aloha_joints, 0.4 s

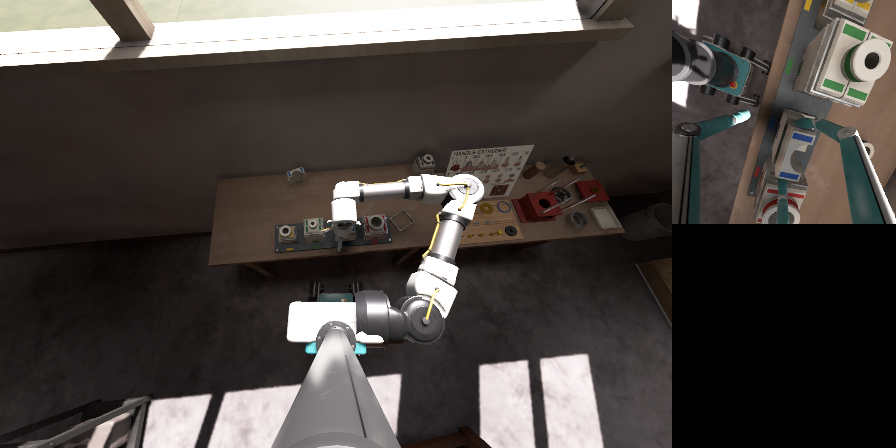R joints 94 31 -98 123 -97 83 -81, 354 -21 128, 9 2 -100, 99 -12 9, 98, tips 0 -65 200, 28 11 203, -63 34 202. Torso joints 404. Base. Camera 45 -5 1063, 36 1 -93, 1 -100 0
[1.635, 0.543, -1.702, 2.152, -1.692, 1.449, -1.405, 0.56, 0.000, -0.065, 0.200, 0.028, 0.011, 0.203, -0.063, 0.034, 0.202, 0.404, 0.000, 0.000, 0.000]

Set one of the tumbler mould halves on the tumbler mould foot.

[1.621, 0.540, -1.713, 2.130, -1.700, 1.446, -1.414, 0.47, 0.000, -0.065, 0.200, 0.012, 0.011, 0.200, -0.046, 0.028, 0.204, 0.404, 0.000, 0.000, 0.000]
